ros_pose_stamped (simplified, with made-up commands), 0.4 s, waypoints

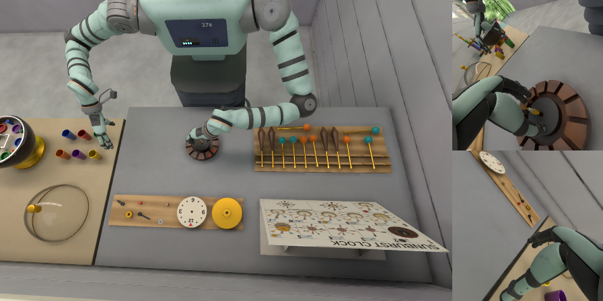R 380 -363 840, 0 -1 -100, 99 11 0, 81, tips 13 -10 103, 18 89 104, 3 90 105. L 376 -18 791, 1 -1 -100, -4 100 -1, 48, tips 13 -12 105, 19 -74 106, 5 -71 105. Base. Camera 731 146 1619, -35 -7 -93, -4 100 -6
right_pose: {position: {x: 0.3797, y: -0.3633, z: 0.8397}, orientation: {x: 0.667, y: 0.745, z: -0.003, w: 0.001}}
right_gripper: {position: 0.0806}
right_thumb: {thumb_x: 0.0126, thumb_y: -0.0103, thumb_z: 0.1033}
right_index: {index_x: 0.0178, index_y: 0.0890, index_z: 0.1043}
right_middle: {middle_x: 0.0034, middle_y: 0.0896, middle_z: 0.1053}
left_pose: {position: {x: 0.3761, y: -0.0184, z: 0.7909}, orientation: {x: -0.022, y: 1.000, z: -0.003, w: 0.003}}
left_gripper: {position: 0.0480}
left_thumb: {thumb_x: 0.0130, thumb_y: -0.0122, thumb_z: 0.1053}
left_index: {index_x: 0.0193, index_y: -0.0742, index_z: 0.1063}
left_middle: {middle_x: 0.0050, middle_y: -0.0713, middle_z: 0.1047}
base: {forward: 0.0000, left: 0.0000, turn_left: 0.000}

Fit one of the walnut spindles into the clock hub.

right_pose: {position: {x: 0.3796, y: -0.3634, z: 0.8398}, orientation: {x: 0.667, y: 0.745, z: -0.003, w: 0.001}}
left_pose: {position: {x: 0.3765, y: -0.0191, z: 0.8295}, orientation: {x: -0.022, y: 1.000, z: -0.002, w: 0.003}}
left_gripper: {position: 0.0659}
left_thumb: {thumb_x: 0.0126, thumb_y: 0.0001, thumb_z: 0.1043}
left_index: {index_x: 0.0204, index_y: -0.0781, index_z: 0.1049}
left_middle: {middle_x: 0.0050, middle_y: -0.0788, middle_z: 0.1053}
base: {forward: 0.0000, left: -0.0001, turn_left: 0.000}
